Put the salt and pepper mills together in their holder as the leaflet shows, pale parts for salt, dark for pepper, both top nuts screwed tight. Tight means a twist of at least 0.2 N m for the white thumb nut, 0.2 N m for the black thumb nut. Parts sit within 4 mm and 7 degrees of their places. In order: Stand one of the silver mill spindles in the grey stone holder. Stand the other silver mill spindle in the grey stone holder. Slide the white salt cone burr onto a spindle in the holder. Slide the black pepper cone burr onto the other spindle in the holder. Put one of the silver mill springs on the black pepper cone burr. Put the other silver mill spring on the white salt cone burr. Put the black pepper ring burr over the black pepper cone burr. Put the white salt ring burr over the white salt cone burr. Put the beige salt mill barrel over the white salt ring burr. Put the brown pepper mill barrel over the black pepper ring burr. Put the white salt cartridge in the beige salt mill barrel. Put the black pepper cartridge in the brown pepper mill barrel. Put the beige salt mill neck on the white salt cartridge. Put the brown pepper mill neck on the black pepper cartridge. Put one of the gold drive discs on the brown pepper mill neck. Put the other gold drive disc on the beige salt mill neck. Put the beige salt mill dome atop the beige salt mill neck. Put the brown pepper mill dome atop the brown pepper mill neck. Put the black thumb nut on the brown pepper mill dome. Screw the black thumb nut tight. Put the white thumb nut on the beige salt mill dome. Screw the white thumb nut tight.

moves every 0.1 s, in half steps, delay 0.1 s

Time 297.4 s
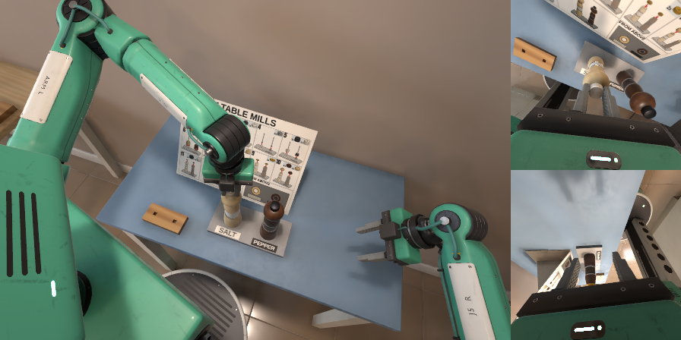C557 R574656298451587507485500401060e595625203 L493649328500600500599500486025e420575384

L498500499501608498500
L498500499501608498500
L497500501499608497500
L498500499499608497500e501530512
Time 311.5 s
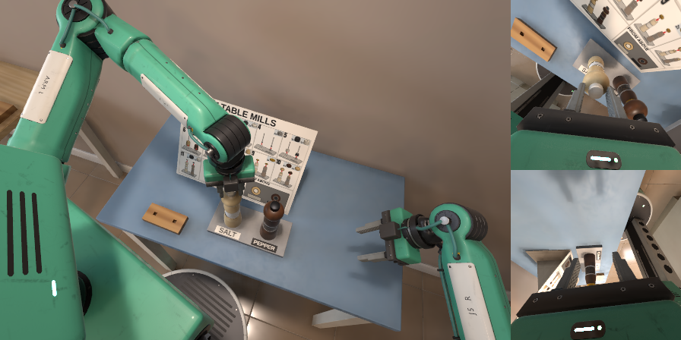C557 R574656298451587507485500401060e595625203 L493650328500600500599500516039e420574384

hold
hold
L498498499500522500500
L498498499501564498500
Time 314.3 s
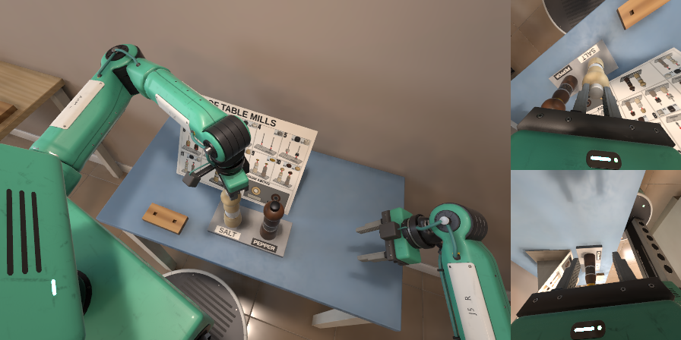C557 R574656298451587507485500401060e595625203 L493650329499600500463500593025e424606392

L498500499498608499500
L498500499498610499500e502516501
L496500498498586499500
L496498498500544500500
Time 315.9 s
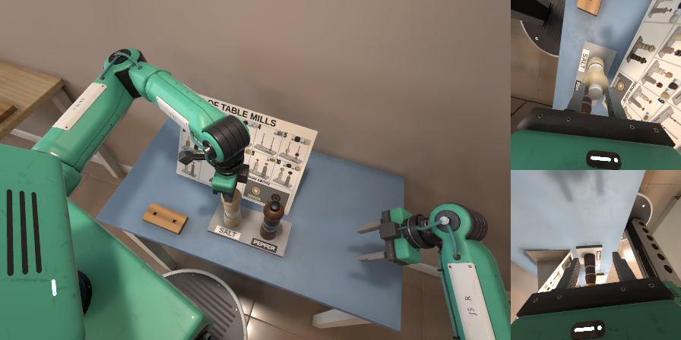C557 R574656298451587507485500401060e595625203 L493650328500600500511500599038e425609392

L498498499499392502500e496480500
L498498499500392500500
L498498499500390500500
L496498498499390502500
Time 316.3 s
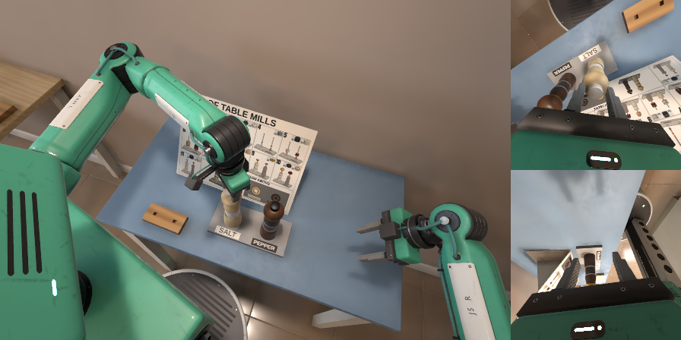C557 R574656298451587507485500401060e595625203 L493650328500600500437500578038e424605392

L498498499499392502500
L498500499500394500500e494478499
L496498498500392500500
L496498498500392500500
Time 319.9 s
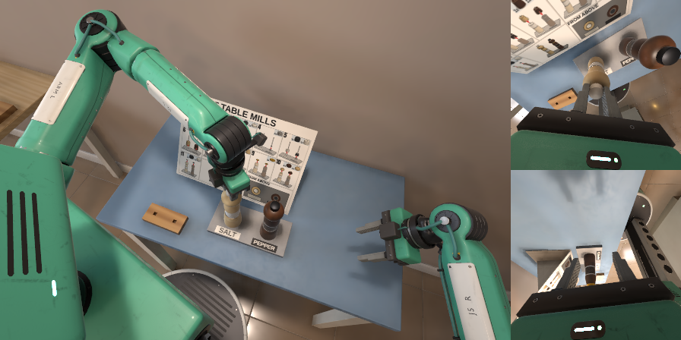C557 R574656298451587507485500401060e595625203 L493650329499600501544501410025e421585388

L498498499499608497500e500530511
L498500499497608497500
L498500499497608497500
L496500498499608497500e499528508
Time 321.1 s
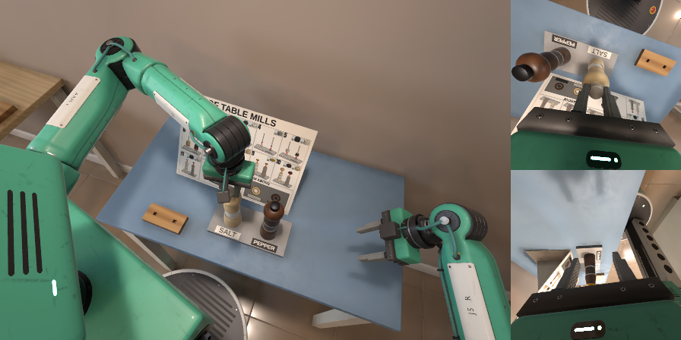C557 R574656298451587507485500401060e595625203 L493650328500600500405500531025e423601391

L497500501501608498500e501518503
L498500499500608500500
L498500499501610498500
L498500499501610498500
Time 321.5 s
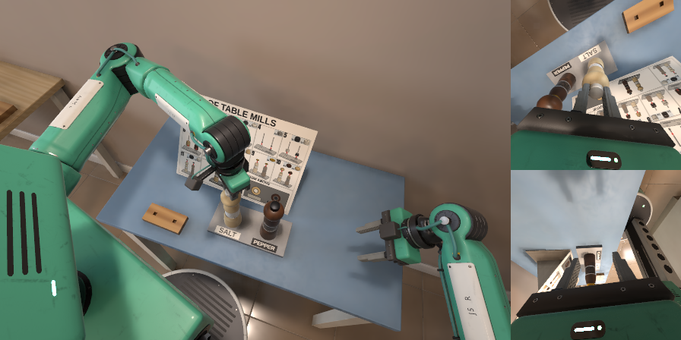C557 R574656298451587507485500401060e595625203 L493650328499600500454499589025e424605392

L497500501499608497500
L498500499498608499500e502514501
L496500498501608498500
L496500498501586498500
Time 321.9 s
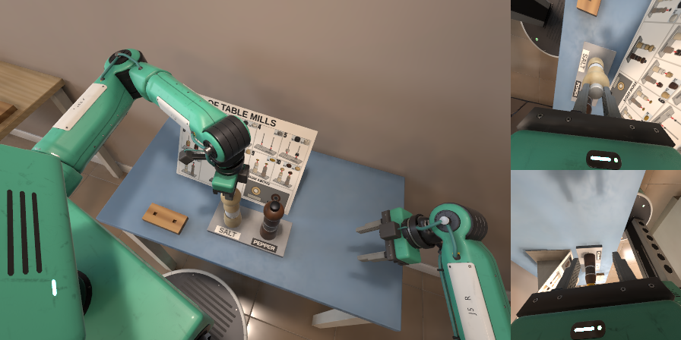C557 R574656298451587507485500401060e595625203 L493650329500600500539500592025e425609392

L496500498500544500500
hold
hold
hold
L497500501498500499514
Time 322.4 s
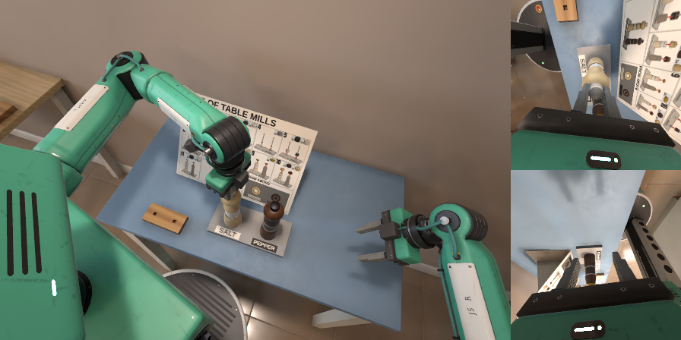C557 R574656298451587507485500401060e595625203 L493650328500600501556500583025e425610392

hold
hold
L496498498
L496498498500476500500
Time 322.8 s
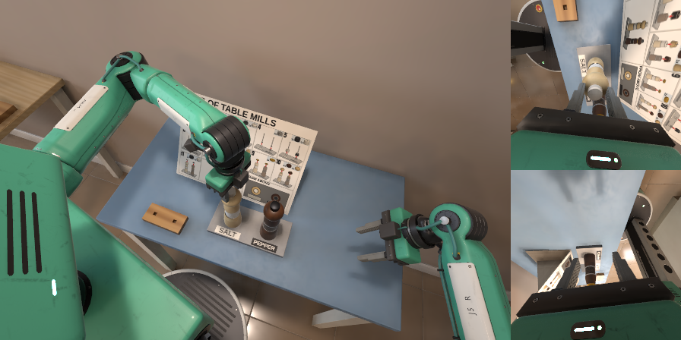C557 R574656298451587507485500401060e595625203 L493651329500600500556500583039e425611392

L496498498500434500500
L498498499500404500500
L498498499499394502500
L496498498499392502500
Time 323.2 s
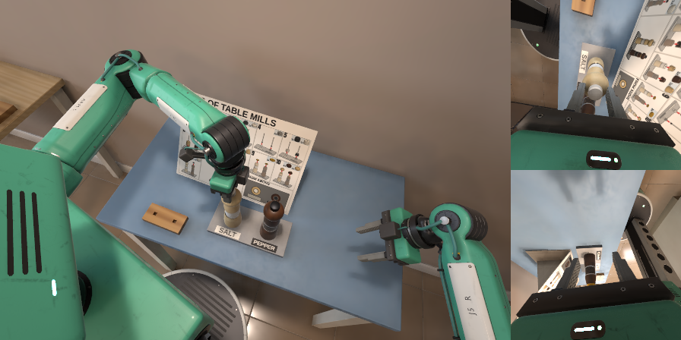C557 R574656298451587507485500401060e595625203 L493650328500600500520500598039e425609392

L496498498499392502500e496476498
L498498499500392500500
L498498499500390500500
L496498498500392500500
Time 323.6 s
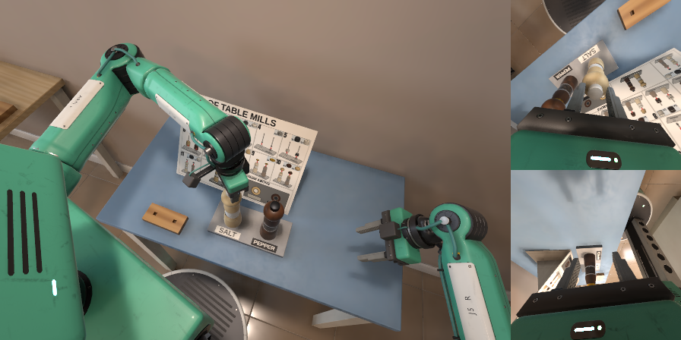C557 R574656298451587507485500401060e595625203 L493650328500600500445500584039e424605392

L496498500500392500500
L498500499499392502500
L498498499499394502500e496478498
L498498499500392500500
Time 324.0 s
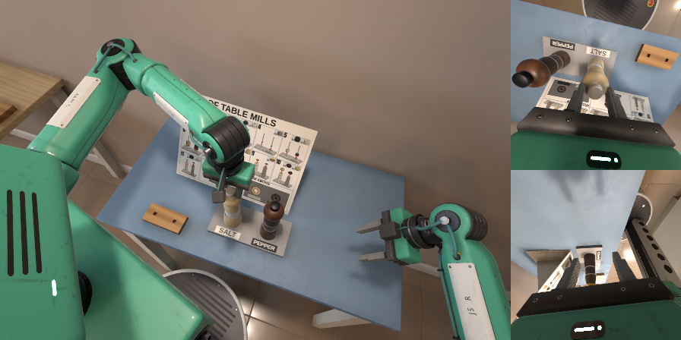C557 R574656298451587507485500401060e595625203 L493651328500600500402499521039e423602391

L496498498500392500500
L496498498500392500500
L498498499500392500500e498476495
L498498499500392500500
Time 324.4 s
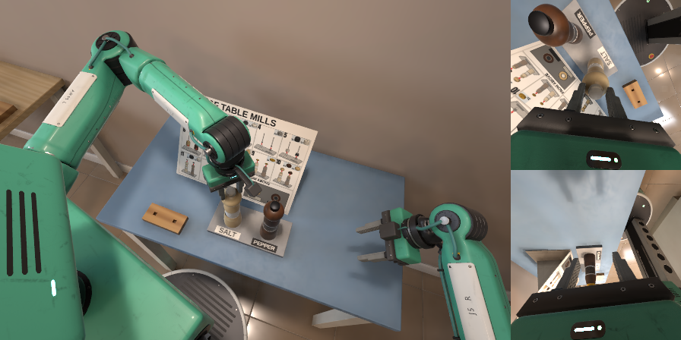C557 R574656298451587507485500401060e595625203 L493650328500600500415500447039e423597391

L498498499500392500500
L496498500499390502500e496474494
L496498498499392502500
L496498498500392500500
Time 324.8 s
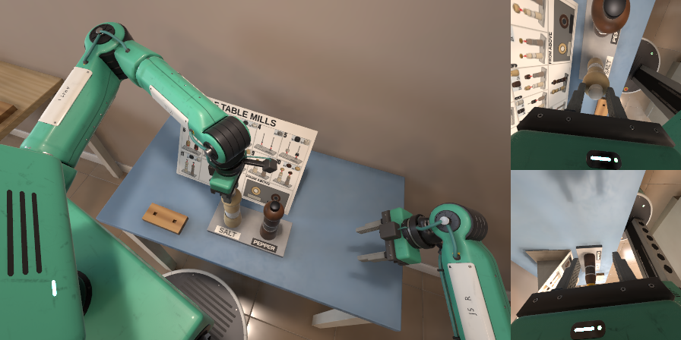C557 R574656298451587507485500401060e595625203 L493650328500600500478500402039e422591390

L498498499500392500500
L497498501500392500500
L498498499500392500500e498468490
L496500498499392502500
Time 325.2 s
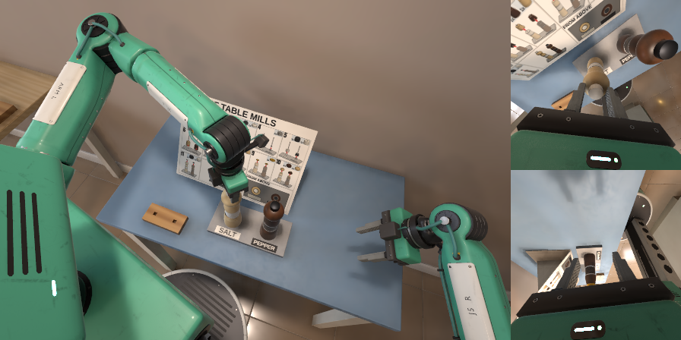C557 R574656298451587507485500401060e595625203 L493650329500600500553500415039e421586388

L497498497499392502500
L496498498499392502500
L498498499500392500500e498464484
L498498499500416500500
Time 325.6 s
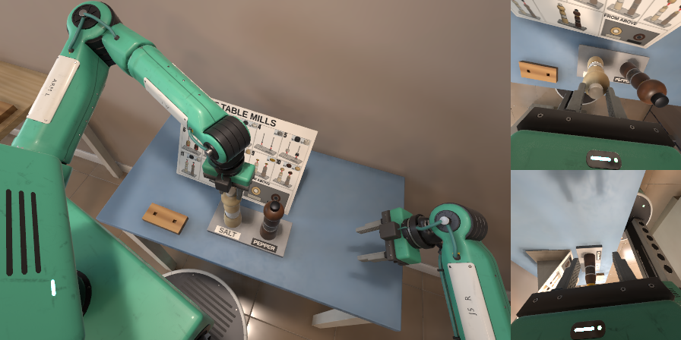C557 R574656298451587507485500401060e595625203 L493650328500600500597500477039e420579386

L496498498500456500500
hold
hold
L497500501500502500471
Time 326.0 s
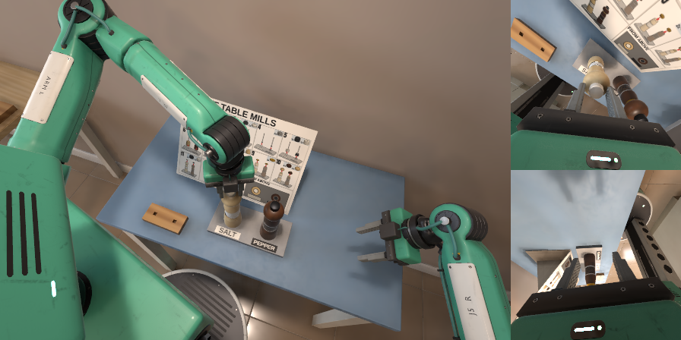C557 R574656297451587507485500401060e595625203 L493650328500600500599500516039e420575384

hold
hold
hold
L496498498500522500500
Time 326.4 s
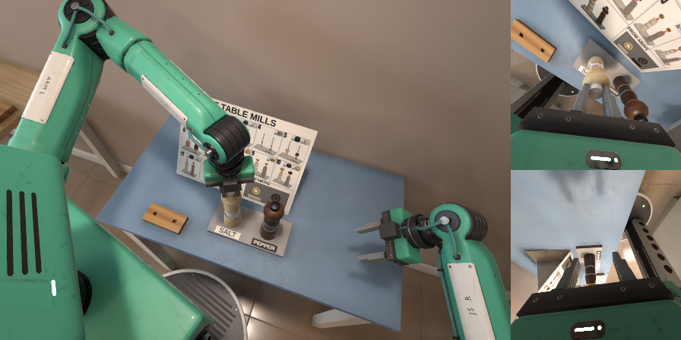C557 R574656298451587507485500401060e595625203 L493650328500600500599500515025e420575384

L496498498500564500500
L497498501501596498500
L497498501501608498500
L497498501501608498500
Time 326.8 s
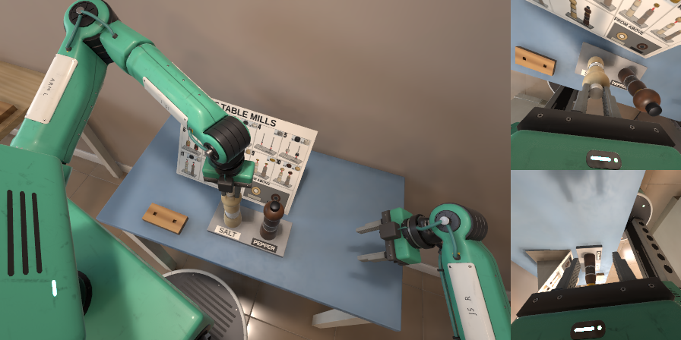C557 R574656298451587507485500401060e595625203 L493651328500600500597500476025e420579386

L498498499501608498500
L498498499501608498500e505528509
L498498499499608497500
L498498499499608497500
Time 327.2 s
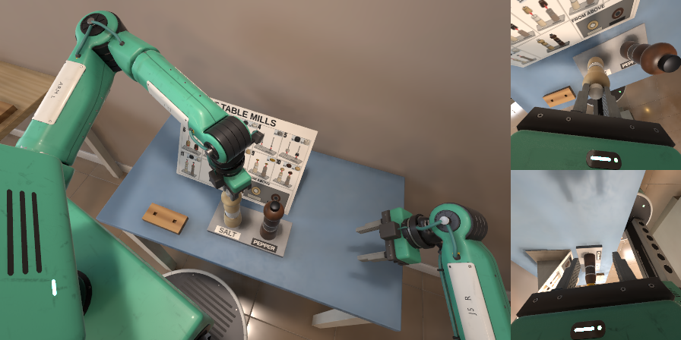C557 R574656298451587507485500401060e595625203 L493651329499600500553501415025e421586388

L498498499499610497500e500528509
L498498499499610497500
L498498499499608497500
L496498498499608497500
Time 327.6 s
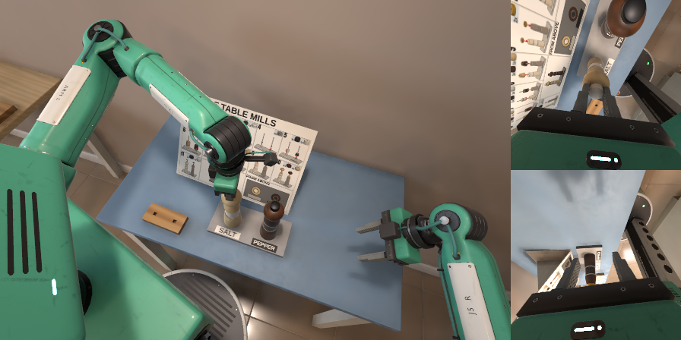C557 R574656298451587507485500401060e595625203 L493651329499600501478500403025e422591389

L496498498499610497500
L496498498499610497500e503524503
L498498499499610497500
L498500499499610497500
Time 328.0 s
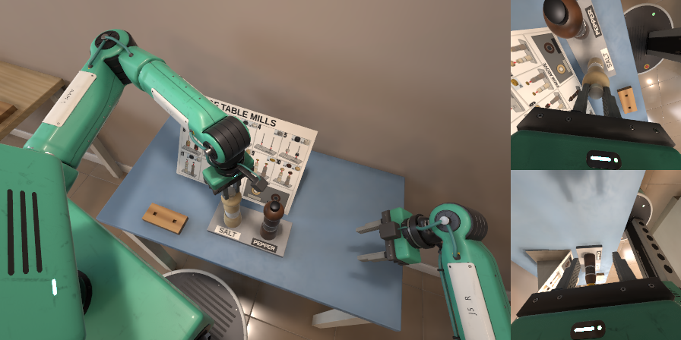C557 R574656298451587507485500401060e595625203 L493651329500600500416500446025e423597391

L498500499499610497500
L496500498501610498500e504518502
L496500498501610498500
L496500498501610498500
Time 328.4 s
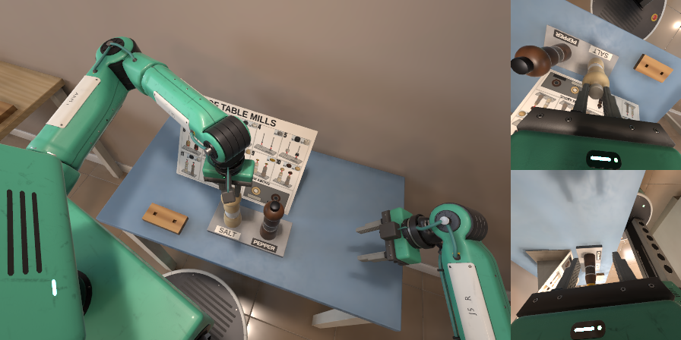C557 R574656298451587507485500401060e595625203 L493651329499600500402499521025e423601391

L496500498499612497500
L496500500499612497500
L496500500500612500500
L496500500500612500500e504516500
